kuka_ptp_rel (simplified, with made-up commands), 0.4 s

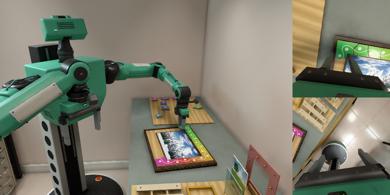R joints 85 49 -58 123 -77 115 -104, 448 -225 293, 0 -1 -100, 0 -100 1, 110. L joints 56 78 -68 114 79 -82 80, 472 443 42, 0 0 -100, 71 -70 0, 51. Torso joints 557. Base. Camera 981 -581 638, -57 75 -35, 80 60 -1

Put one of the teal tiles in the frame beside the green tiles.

L: PTP_REL {A1 0.48, A2 5.52, A3 2.18, A4 -2.59, A5 4.15, A6 -0.44, A7 -5.08}
